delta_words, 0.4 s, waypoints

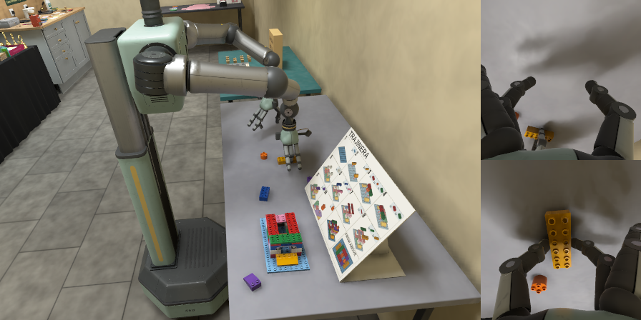R 169 786 1142, 1 100 -5, 13 -5 -99, 27, tips 0 -24 145, 23 99 132, 0 21 146, -23 99 132. L 103 738 1390, 0 100 1, 89 0 46, 76, tips 0 48 145, 23 -102 129, 0 -46 146, -23 -101 131. Base. Camera 1558, -3 57 82, 100 6 0

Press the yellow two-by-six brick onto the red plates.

R up 4 near 2 cw 1 close 17t500528488i500492506m500462479r500492506 L right 0 close 1t500500500i500501501m500500500r500497497 B500500500
